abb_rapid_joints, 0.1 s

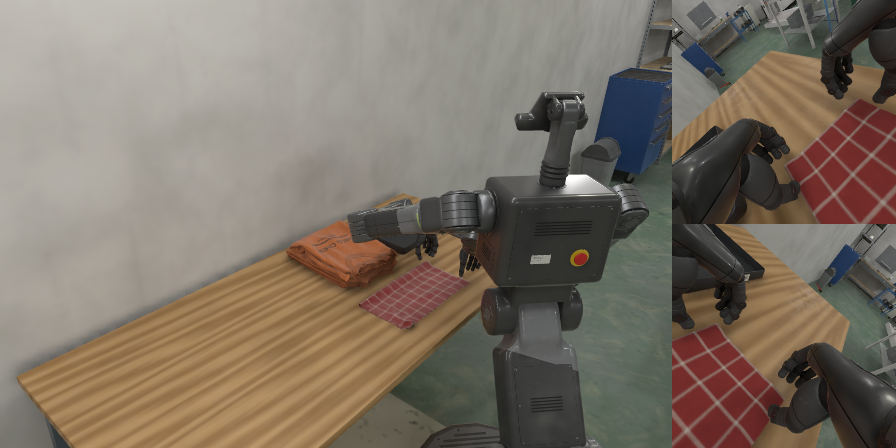R joints 29 1 -66 101 -11 -111 94, 373 43 56, 5 9 -99, 84 -54 -1, 39, tips 15 20 125, 21 74 125, 4 74 125, -12 73 122, -28 75 109. L joints 58 41 -75 80 93 -51 -36, 490 146 54, -10 -5 -99, -43 90 0, 39, tips 15 -20 124, 21 -74 125, 4 -74 125, -12 -73 122, -28 -76 109. Torso joints 364. Base. Camera -1167 676 992, 90 -10 -43, -11 -99 2
T_ROB_R: MoveAbsJ [29.1,0.8,-66.4,100.7,-11.4,-110.8,94.5], vmax, fine, tool0;
T_ROB_R: g_MoveTo 38.7;
T_ROB_R: Set_thumb [14.6,20.5,124.6];
T_ROB_R: Set_index [21.1,74.1,125.3];
T_ROB_R: Set_middle [4.1,74.4,125.1];
T_ROB_R: Set_ring [-12.4,73.2,121.8];
T_ROB_R: Set_little [-27.6,75.5,109.1];
T_ROB_L: MoveAbsJ [57.7,40.9,-74.5,80.5,93.3,-50.5,-35.6], vmax, fine, tool0;
T_ROB_L: g_MoveTo 39.3;
T_ROB_L: Set_thumb [14.8,-19.8,124.3];
T_ROB_L: Set_index [20.8,-73.8,125.1];
T_ROB_L: Set_middle [3.8,-74.5,125.3];
T_ROB_L: Set_ring [-12.4,-73.1,121.9];
T_ROB_L: Set_little [-27.7,-75.7,108.8];
Set_torso [364.2];
Set_base [0.0,0.0,0.0];

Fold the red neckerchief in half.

T_ROB_R: MoveAbsJ [29.0,2.1,-66.5,99.6,-11.0,-107.1,93.9], vmax, fine, tool0;
T_ROB_R: g_MoveTo 33.9;
T_ROB_R: Set_thumb [15.1,24.6,124.1];
T_ROB_R: Set_index [21.1,71.6,125.3];
T_ROB_R: Set_middle [4.1,72.4,125.1];
T_ROB_R: Set_ring [-12.5,71.6,121.8];
T_ROB_R: Set_little [-27.6,73.9,109.1];
T_ROB_L: MoveAbsJ [57.0,38.9,-74.4,77.7,94.0,-50.8,-38.4], vmax, fine, tool0;
T_ROB_L: g_MoveTo 33.9;
T_ROB_L: Set_thumb [15.2,-23.9,123.8];
T_ROB_L: Set_index [20.8,-72.3,125.0];
T_ROB_L: Set_middle [3.8,-72.5,125.3];
T_ROB_L: Set_ring [-12.5,-71.5,121.9];
T_ROB_L: Set_little [-27.7,-74.0,108.8];
